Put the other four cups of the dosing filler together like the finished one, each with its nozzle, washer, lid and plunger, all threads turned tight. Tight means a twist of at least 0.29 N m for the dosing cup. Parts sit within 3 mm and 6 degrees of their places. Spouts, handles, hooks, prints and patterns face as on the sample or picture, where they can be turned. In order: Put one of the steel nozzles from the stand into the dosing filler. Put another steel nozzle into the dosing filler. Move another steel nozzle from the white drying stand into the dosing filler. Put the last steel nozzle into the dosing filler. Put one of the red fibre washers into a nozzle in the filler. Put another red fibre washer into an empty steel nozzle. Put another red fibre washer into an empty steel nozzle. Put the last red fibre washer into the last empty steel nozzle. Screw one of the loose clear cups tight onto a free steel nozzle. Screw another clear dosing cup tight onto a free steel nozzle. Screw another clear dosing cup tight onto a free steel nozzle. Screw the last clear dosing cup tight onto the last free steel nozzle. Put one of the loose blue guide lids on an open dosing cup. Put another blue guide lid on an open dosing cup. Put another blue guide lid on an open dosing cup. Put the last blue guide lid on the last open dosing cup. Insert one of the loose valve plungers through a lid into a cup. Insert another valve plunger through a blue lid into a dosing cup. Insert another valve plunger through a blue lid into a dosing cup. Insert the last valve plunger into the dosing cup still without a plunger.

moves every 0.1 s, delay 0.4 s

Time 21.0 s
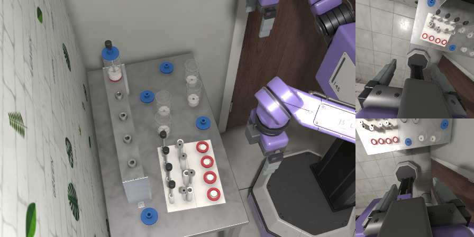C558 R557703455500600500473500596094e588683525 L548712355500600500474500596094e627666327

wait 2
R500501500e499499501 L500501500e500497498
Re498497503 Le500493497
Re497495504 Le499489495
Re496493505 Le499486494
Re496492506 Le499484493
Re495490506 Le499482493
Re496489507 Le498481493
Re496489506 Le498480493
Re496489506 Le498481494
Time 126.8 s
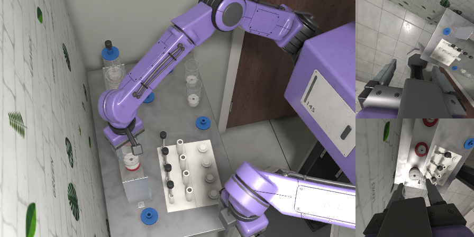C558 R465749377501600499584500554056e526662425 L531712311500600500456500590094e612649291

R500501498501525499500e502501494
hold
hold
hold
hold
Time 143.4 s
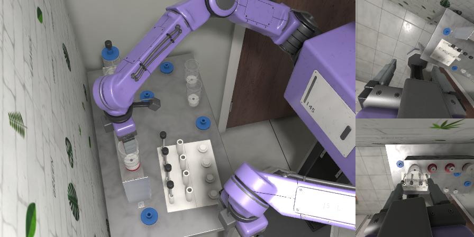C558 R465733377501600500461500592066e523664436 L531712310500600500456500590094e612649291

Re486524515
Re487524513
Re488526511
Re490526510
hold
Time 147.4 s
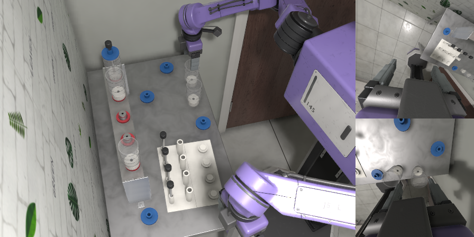C558 R512780485500600499473501596069e592727512 L531712310500600500456500590094e612649291

hold
R501507500501501500500
R500515500
R500524500
R500527500e498498501
R500528500
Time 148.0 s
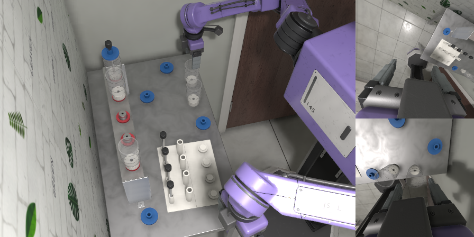C558 R514782489500600500473500596069e595728511 L531712310500600500456500590094e612649291

R501525500
R500518500
R501511500
hold
hold
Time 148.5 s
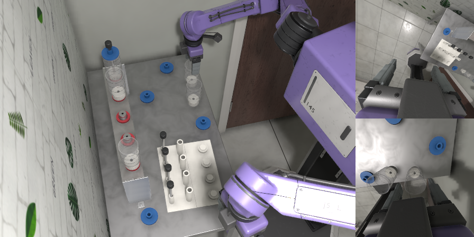C558 R514791489500600500474500597069e595729511 L531712310500600500456500590094e612649291

hold
R500499500500500500485
hold
R500500500
hold
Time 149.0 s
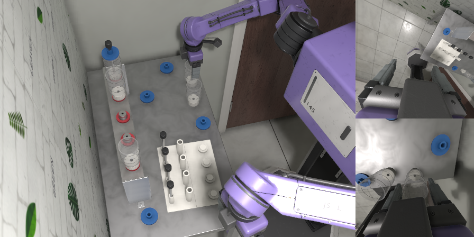C558 R514797489500600500474500597069e594729511 L531712310500600500456500590094e612649291

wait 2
R499492500
R499481499500499500500
R496464496500497500500e497490504
R494450492500494500500e492485506
R489441486500492500500e483483507
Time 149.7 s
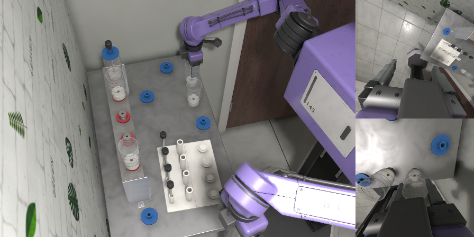C558 R514797489500600500474500597056e594729511 L531712310500600500456500590094e612649291

R484439480500492500500e473480508
R479442473500492499500
R475445469500492499500
R471449464500491499500
R468453461500491500500
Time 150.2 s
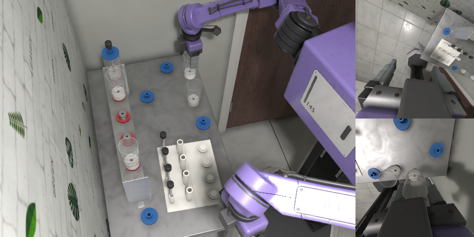C558 R512778486500600500468500595056e592725513 L531712310500600500456500590094e612649291

R466458457500491500500
R465462456500492500500
R463466454500492500500
R462470452499492501500
R461474451500491501500
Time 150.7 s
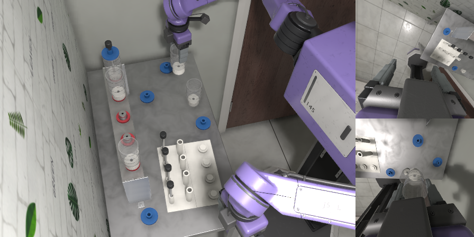C558 R500755472500600501456500590056e573714515 L531712310500600500456500590094e612649291

R460478449500491501500
R459481449500492500500
R458485448499492501500
R457489448499492501500
R457493448500491501500
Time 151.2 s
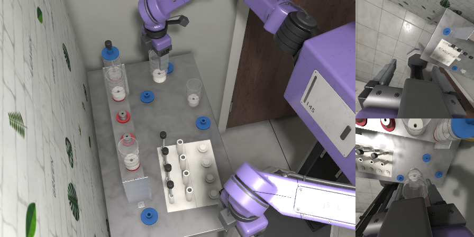C558 R483742452500600501445500583056e547703507 L531712310500600500456500590094e612649291

R458498448500492501500
R460501451500492501500e469493445
R467503460499494501500e477499454
R476504473500495501500
R487503486
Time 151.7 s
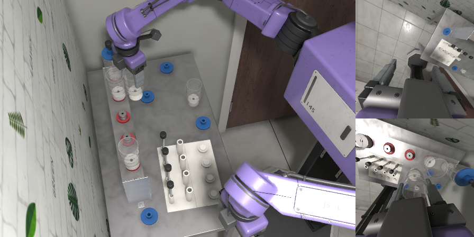C558 R465736429501600501435500576056e527692488 L531712310500600500456500590094e612649291

hold
hold
hold
hold
R501504504
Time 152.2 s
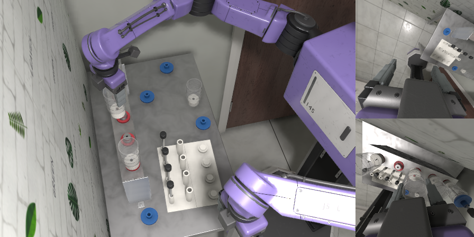C558 R453737415501600501429500570056e516690469 L531712310500600500456500590094e612650291

R503507508
R506512513
R507513514
R505515510
R503516505
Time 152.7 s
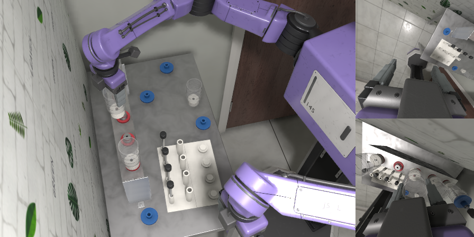C558 R453737415500600501429499570056e516690469 L531712310500600500456500590094e612650291

R501516501
R500515500
R500512500
R500509500500502500497
R500505500500510500500
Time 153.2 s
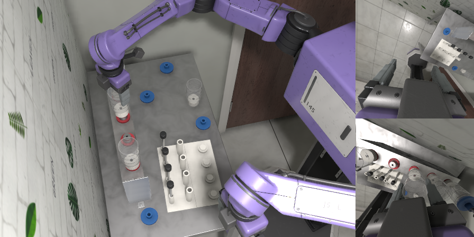C558 R455743420500600501429499570056e518693475 L531712311500600500456500590094e612650291

R499503501500522500500e500501500
R499503501500538500500
R499503501500550501500
R499504501500558501500e501495501
R499504501501561501500e501494500
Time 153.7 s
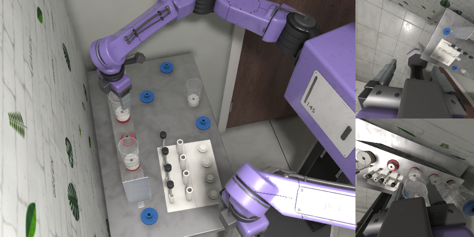C558 R455748419500600501433500574056e518694475 L531712310500600500456500590094e612650291

R499504501501562500500e501494499
R499504501501562500500e501491498
R500504501501562500500e501493499
R500504500501562501500e501492499
R499504500501562500500e501492498
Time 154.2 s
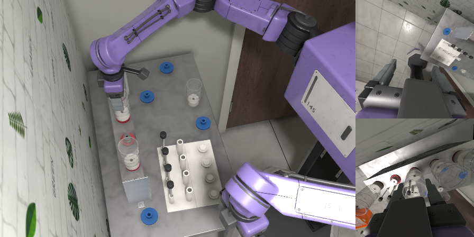C558 R455748419500600500504500600056e518692475 L531712310500600500456500590094e612649291

R499504500501560500500e501491497
R499504500501551500500e501492497
R499504500501540500500e501494498
R499504500501524500500e500497498
hold
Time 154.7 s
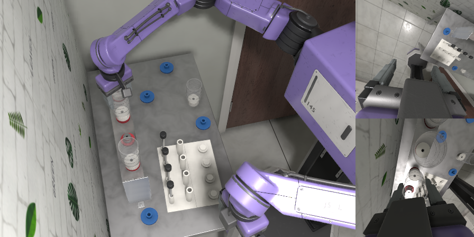C558 R455748420500600500576500565056e519688474 L531712310500600500456500590094e612649291

hold
hold
R499504500501499500510
R499504500501496500500
R499501500500487500500
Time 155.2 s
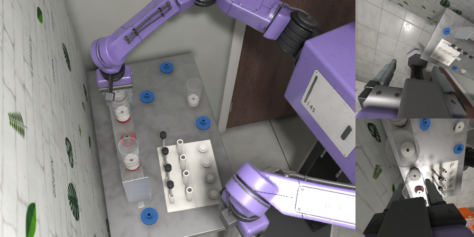C558 R456748420500600500599500517056e519686473 L531712310500600500456500590094e612649291

R500499500500475500500
R501498500500458500500e499507502
R501499500500444499500
R500500500500435499500
R500501500500432499500e499512503
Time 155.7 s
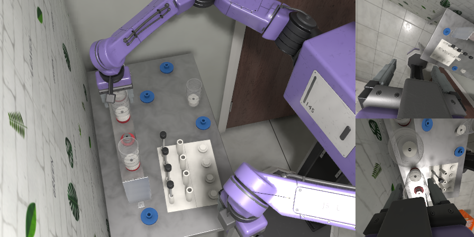C558 R455749420500600501597500525066e519686473 L530712310500600500456500590094e612649291

R500500500500432500500
R500500500500432500500
R500499500500431499500e499510501
R500500500500431499500
R500500500500431499500
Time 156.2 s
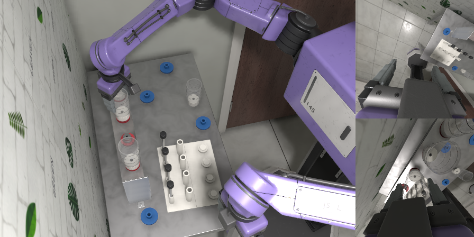C558 R455749420500600501544499590066e519689474 L531712310500600500456500590094e612649291

R500501500499432499500e500510502
R500500500500432499500
R500500501500432499500
R500499500500431500500e499508500
R500500500499431500500
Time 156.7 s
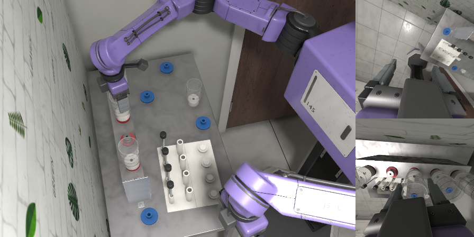C558 R455749420500600501445499584066e518694475 L531712310500600500456500590094e612649291

R501500500499431499500
R500500500500432499500e499509499
R500500500500432500500
R500500500500431500500
R500500500500431500500e499510500
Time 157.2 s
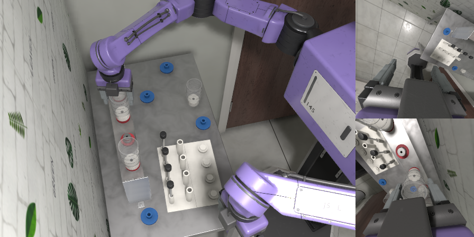C558 R455749420500600501400500496066e518697475 L531712310500600500456500590094e612649291

R501500500500431499500
R501500500500432499500
R500500500499432499500e500510499 Le500499500
R500500500499432499500
R500500500499431500500
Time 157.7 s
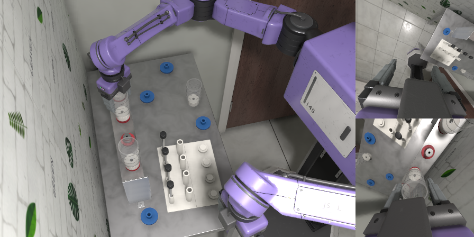C558 R455749420500600501452501412066e518701475 L531712310500600500456500590094e612650291

R500500500500431500500e500508499
R500500500500433500500
R500500500500443499500
R500500500500456499488e500508498
R500500500500475500500
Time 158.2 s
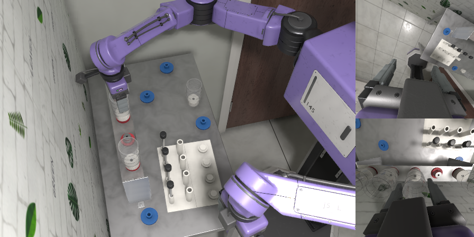C558 R455749420501600501541500409066e517705475 L531712310500600500456500590094e612649291

R499500501500492500500
R499500501500510501500
R499500501500525501500
R499500501500543501500
R499500501501557501500e500493501
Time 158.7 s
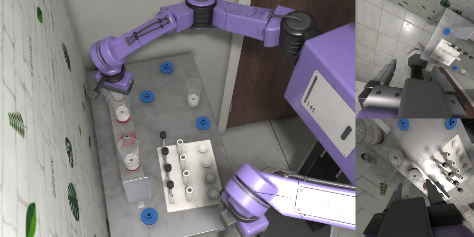C558 R456749419501600501594500466056e517708474 L531712310500600500456500590094e612649291

R499500501501566501500
R499500501501569501500
R499500501501570501500e500492501
R499500501501570501500
R499500501502570501500
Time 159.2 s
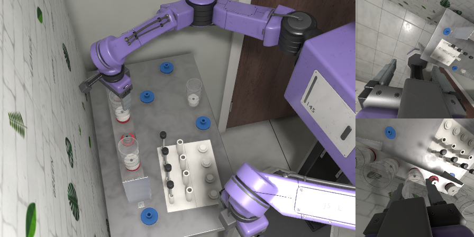C558 R456749419501600500573500431056e517706474 L531712310500600500456500590094e612649291

R499500501502569501500e500491500
R499500501502569501500
R499500501502569501500
R499500501502569500500e500492499
R499500501502569500500
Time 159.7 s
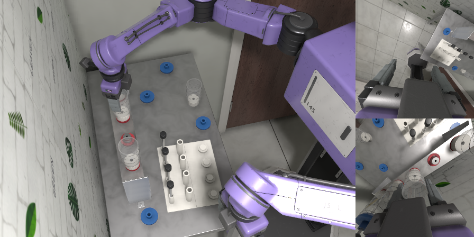C558 R456749419501600499468500405056e518703475 L531712310500600500456500590094e612649291

R499500501501569500500
R499500501501569500500e500492499
R499500500501570500500
R499500500501570500500
R499500500501569500500e500490497
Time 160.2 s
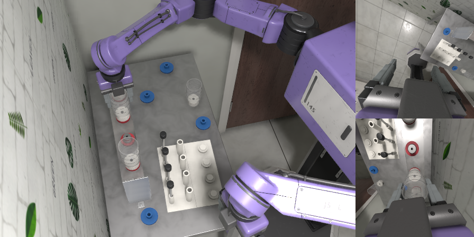C558 R456749420500600500402500478056e518699476 L531712310500600500456500590094e612649291

R499500500501569500500
R499500501501569500500e500492498
R499500501501569500500
R499500501501569500500
R499500501501569500500e500491497
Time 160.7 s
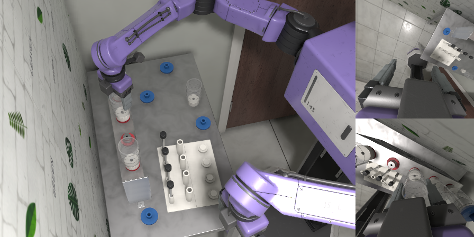C558 R456749420500600500432500573056e518695475 L531712310500600500456500590094e612649291

R499500501501569500500
R499500501501569500500
R499500501501569500500e500490496
R499500501501568500500
R499500501501558500500
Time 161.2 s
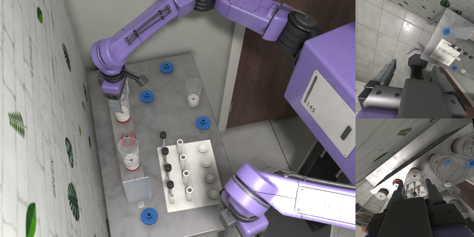C558 R456749419500600500527500596056e519691475 L531712310500600500456500590094e612649291

R499500501501545500500
R499500501501527500500e499497497
hold
hold
hold
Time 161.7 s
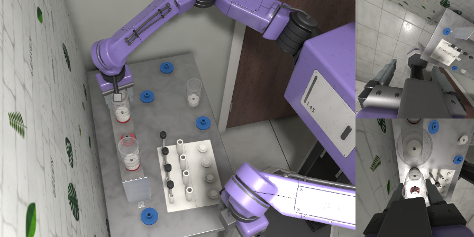C558 R456750419500600500595500532056e519687474 L531712310500600500456500590094e612649291

hold
R499500501501499500510
R499500501501496500500
R499500501501487499500
R500500500500474499500
R501500500500457499500
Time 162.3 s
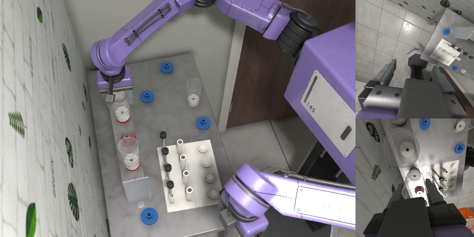C558 R456750419500600500599500516056e519686474 L531712310500600500456500590094e612649291

R501500500500444500500e499510503
R500500500500435500500
R500500500500432500500
R500500500500432499500e499511502
R500500500500432499500
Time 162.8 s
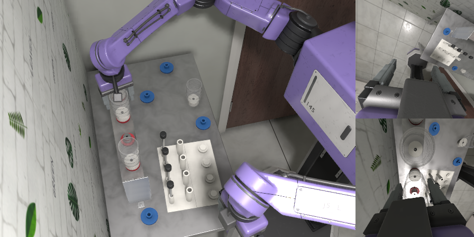C558 R455750420500600501587499549066e519687473 L531712310500600500456500590094e612649291

R500500500500432499500
R500500500500431499500e499510501
R501500500499431499500
R500500500499431499500
R500500500500432500500e499510501
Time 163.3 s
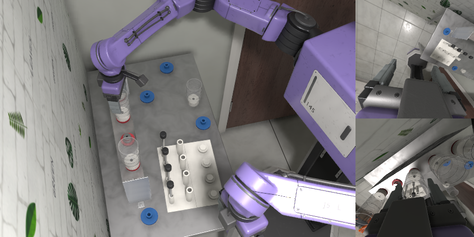C558 R455750420500600501505499600066e518692474 L531712310500600500456500590094e612649291

R500500500500432500500
R500500500500432500500
R500500500500431499500e499508499
R500500500500431499500
R500500500500431499500
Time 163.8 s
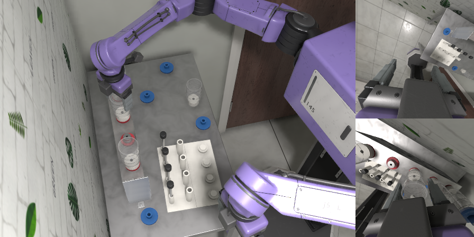C558 R455750420500600501417500555066e518695475 L531712310500600500456500590094e612649291

R500499500499432500500e500511502
R500499500499432500500
R500500501500432500500
R500500501500431500500
R500500500500431499500e499509499
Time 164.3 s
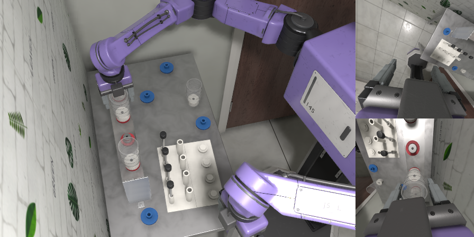C558 R455750420501600501410501456066e518699475 L531712310500600500456500590094e612650291

R501500499500431499500
R501500499500431499500
R500499500499432500500e500509499
R500500500499432500500
R500500500499433499500
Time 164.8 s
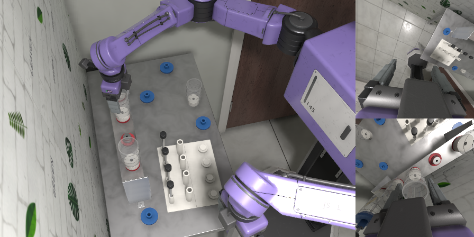C558 R455750420500600501491501400066e518702475 L531712310500600500456500590094e612649291

R500500500500443500500e500510498
R500500500500456500487
R500500500500475500500
R501501500500491500500
R499500501501510500500
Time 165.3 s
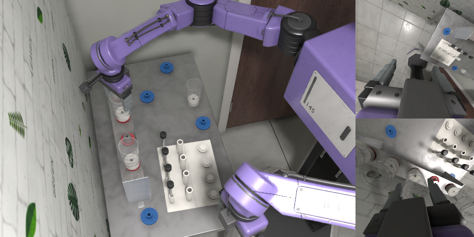C558 R455750420500600500574500433066e517706475 L531712310500600500456500590094e612650291

R499501501501525500500
R499501501501543500500
R499501501500557501500e500493502
R499501501501566501500
R499501501501569501500
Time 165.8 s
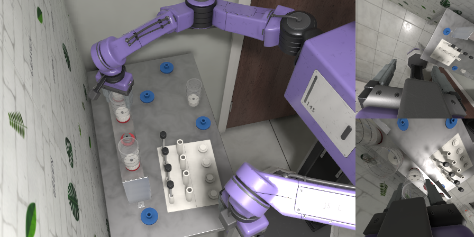C558 R456750419500600501592500460056e517708474 L531712310500600500456500590094e612649291

R499501501501569501500e500491501
R499501501501569501500
R499501501501569501500e500494501
R499501501501569501500
R499501501502569501500
